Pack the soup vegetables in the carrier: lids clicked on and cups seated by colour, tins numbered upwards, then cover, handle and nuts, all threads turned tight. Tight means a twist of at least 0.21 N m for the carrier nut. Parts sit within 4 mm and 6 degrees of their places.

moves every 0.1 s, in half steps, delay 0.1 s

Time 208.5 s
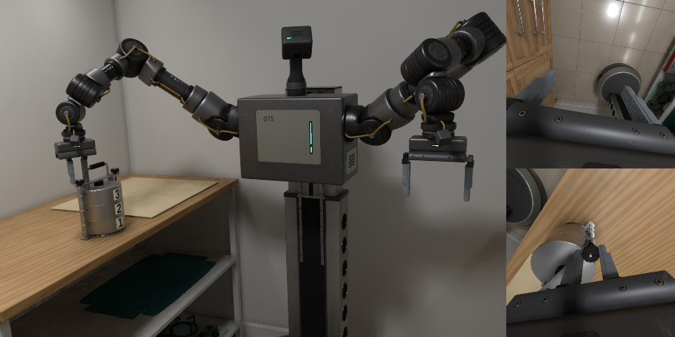C512 R362585616499600501412500452027e399492664 L596576501500600500411500545110e635493548

R500500500500612500500
R500500500500612500500
R500500500498614501500
R500500500498612501500e483526515
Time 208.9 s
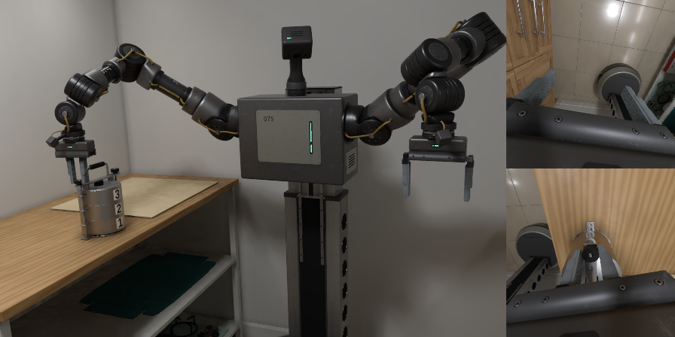C512 R362585616500600501405500531027e396496665 L596576501500600500411500545110e635493548

R500500500500612500500
R502500499500612500500
R502500499500612500500
R502500499500614500500e497504505
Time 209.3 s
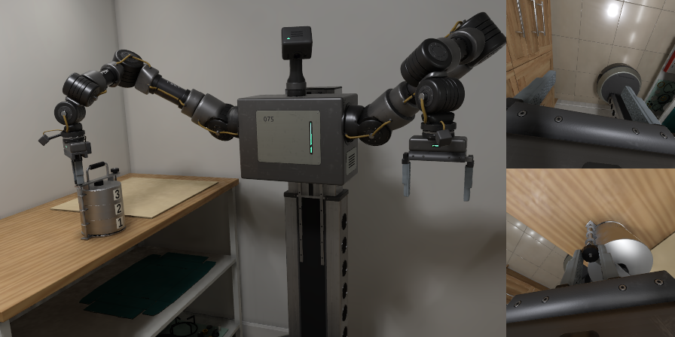C512 R362585616500600500456500590027e393500668 L596576501500600500411500545110e635493548

R502500499500614500500
R502500499500614500500e501498504
R502500499498614501500
R502500499498614501500e501498504
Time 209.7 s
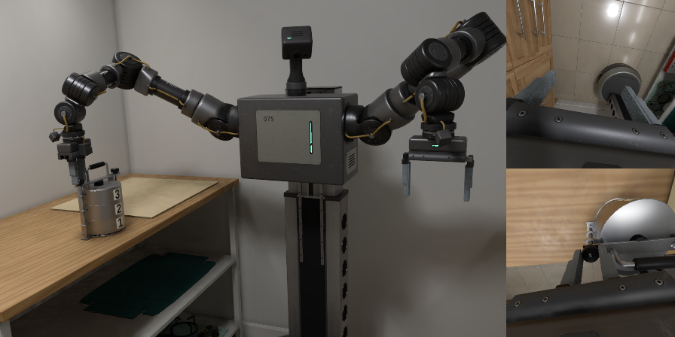C512 R362585616501600500535500594027e393501668 L595576501500600500411500545110e635493548

R502500499498612501500
R500500500500612500500e502496501
R500500500500612500500
R500500500500614500500e500498500
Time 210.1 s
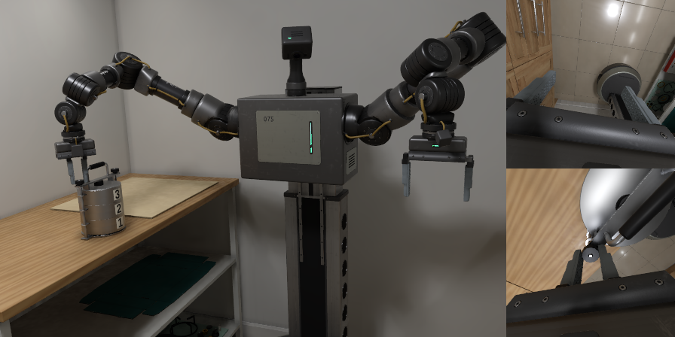C512 R362585616500600500592500539027e393501669 L596576501500600500411500545110e635493548

R500500500500614500500
R500500500500614500500e500500500
R500500500500616500500e504496499
R500500500500606500500
